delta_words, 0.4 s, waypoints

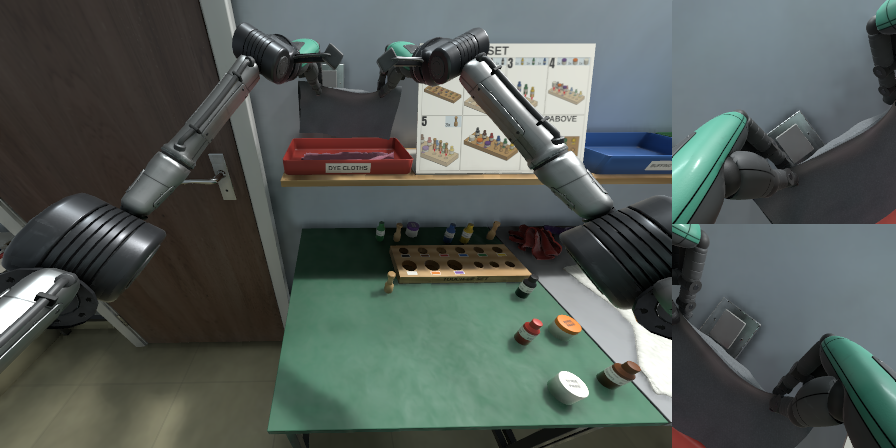R 110 56 621, -20 69 69, -19 -72 66, 0, tips 15 40 125, 17 52 126, 7 45 63, -10 43 56, -22 42 51. L -41 51 619, 19 69 70, -16 73 -67, 0, tips 15 -40 126, 16 -54 126, 6 -45 63, -10 -43 56, -22 -42 51. Base. Head 0 28. Camera 1295, 0 59 81, 100 0 0

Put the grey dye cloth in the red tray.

R left 1 down 20 away 36 tipnear 2t502521492i503479491m500500501r500500500l501500500 L left 1 down 20 away 35 tipnear 2 tipleft 1t502476491i504522491m500500500r499500500l501501500 B500500500
